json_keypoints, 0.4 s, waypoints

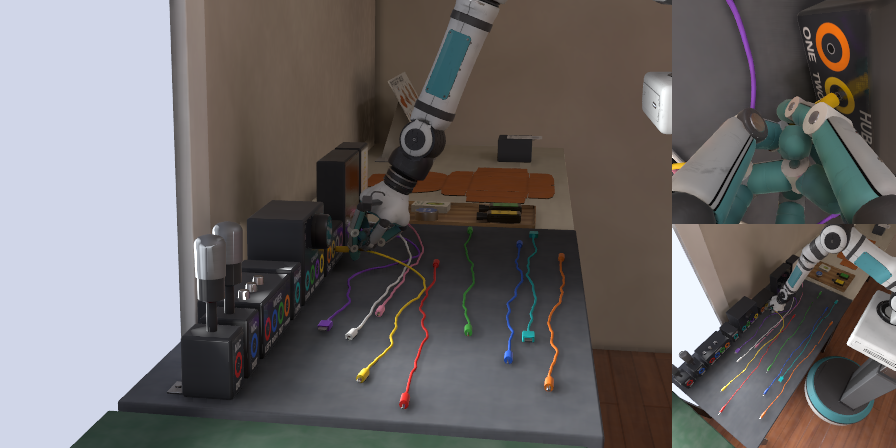R 687 59 33, 47 0 -88, 28 -95 15, 12, tips 0 15 124, 6 -3 147, 3 8 146, 16 -11 102, 22 8 79. Base. Camera 359 1984 519, 19 -96 -21, -98 -19 0
{"arm": {"points": [630.5, 59.3, 139.3, 682.6, 74.5, 31.0, 691.6, 44.1, 35.8], "thumb": [0.0, 14.7, 124.0], "index": [5.7, -3.3, 147.3], "middle": [3.3, 7.5, 145.9], "ring": [15.6, -11.1, 102.0], "little": [22.3, 8.0, 78.9]}, "base": [0.0, 0.0, 0.000]}

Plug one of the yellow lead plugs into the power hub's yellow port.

{"arm": {"points": [635.3, 59.7, 141.3, 686.2, 78.9, 32.6, 697.1, 42.0, 38.1], "thumb": [0.0, 27.9, 99.9], "index": [-0.7, 2.8, 143.1], "middle": [2.2, 3.6, 143.4], "ring": [12.0, -17.5, 93.2], "little": [19.9, 6.4, 93.8]}, "base": [-0.1, 0.1, 0.000]}
